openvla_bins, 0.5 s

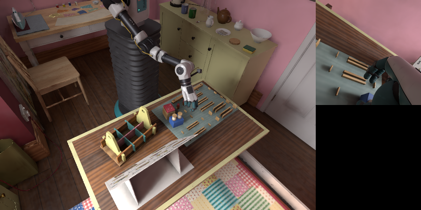R 189 3 1132, -3 67 74, 42 68 -60, 44, tips 15 18 124, 24 77 125, 6 76 125, -10 40 66, -22 39 60. Base. Camera 966, 3 -67 -74

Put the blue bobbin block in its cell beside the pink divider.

100 138 116 128 127 127 115 128 128 128 128 128 128 128 128 128 128 128 128 128 128 128 128 128 128
